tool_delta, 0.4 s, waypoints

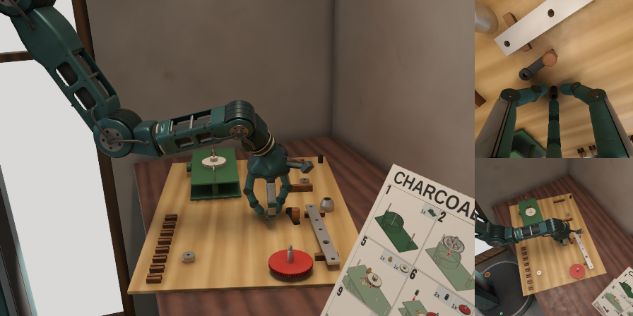R 46 529 1010, 0 100 0, -83 0 -56, 26, tips 0 -21 153, 19 11 152, -18 11 153. Base. Camera 562, -2 37 93, 100 5 0

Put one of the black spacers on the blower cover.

R500500504500500500498t500503500i499499500m503498500 B500500500
